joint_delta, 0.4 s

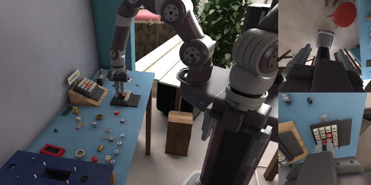R joints 78 35 26 99 1 20 69, 139 -551 53, 0 1 -100, -54 84 1, 17. L joints -26 0 21 115 0 45 26, 331 56 250, 0 0 -100, 0 -100 0, 94. Torso joints 742. Base. Camera 690 123 585, -61 -59 -53, -69 72 -1

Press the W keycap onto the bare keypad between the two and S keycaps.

R498512502492500494503497 B500500500
